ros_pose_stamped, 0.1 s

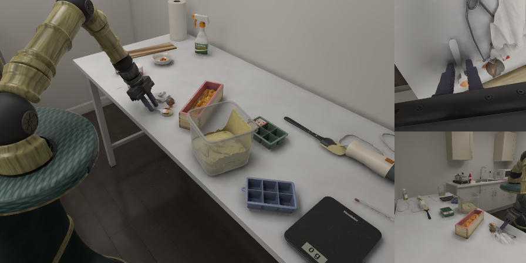R 219 552 19, 46 -1 -89, 40 89 20, 22. Camera 521 -448 709, -9 77 -63, 99 11 0
pose: {position: {x: 0.2188, y: 0.5520, z: 0.0187}, orientation: {x: 0.225, y: 0.945, z: 0.050, w: 0.233}}
gripper: {position: 0.0220}

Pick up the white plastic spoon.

pose: {position: {x: 0.2189, y: 0.5521, z: 0.0173}, orientation: {x: 0.225, y: 0.945, z: 0.050, w: 0.233}}
gripper: {position: 0.0149}
